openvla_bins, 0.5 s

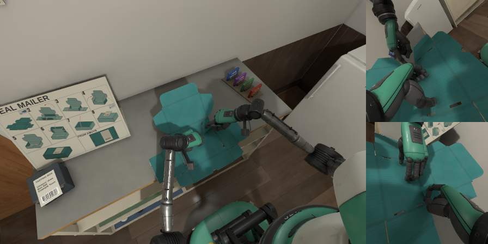R 175 34 849, -1 52 85, -94 -29 17, 0, tips 33 78 94, 29 110 121, 5 41 64, -10 37 59, -22 37 54. L 42 120 823, -7 43 90, -84 46 -29, 62, tips 15 -8 125, 21 -86 125, 4 -85 125, -13 -86 122, -28 -88 109. Base. Camera 1578, 0 -53 -85

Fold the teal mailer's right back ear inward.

140 128 122 130 121 127 0 128 128 128 128 128 128 128 128 128 128 128 128 128 128 128 128 128 128 128 128 128 169 128 128 128 128 128 128 128 128 128 128 128 128 128 128 128 128 128 128
